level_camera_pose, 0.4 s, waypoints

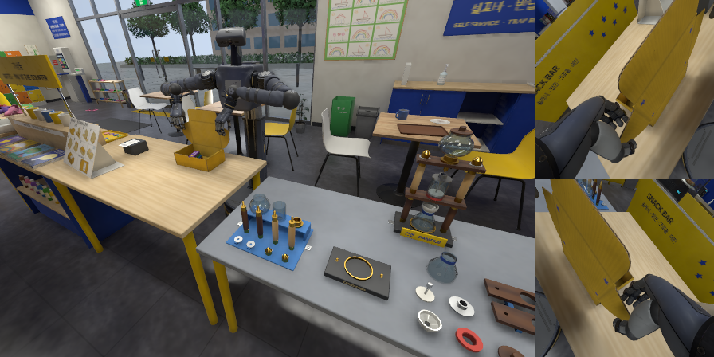R -548 417 1394, 9 98 18, -2 18 -98, 33, tips 15 23 124, 21 71 125, 4 71 125, -13 72 122, -27 74 109. L -264 417 1251, 9 98 17, 78 -18 60, 33, tips 15 -23 124, 21 -71 125, 4 -71 125, -13 -71 121, -28 -74 109. Base. Camera 1394, -2 51 86, 100 4 0
R363604598509598518498518402033t500500500i500500500m500500500r500500500l500500500 L434604563509598517578482560033t500500500i500500500m500500500r500500500l500500500 B500500500

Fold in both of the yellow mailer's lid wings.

R363604598509598518498518402021t500506500i500493500m500494500r500491500l500494500 L434604563509598517578482560024t500495500i500506500m500507500r500507500l500507500
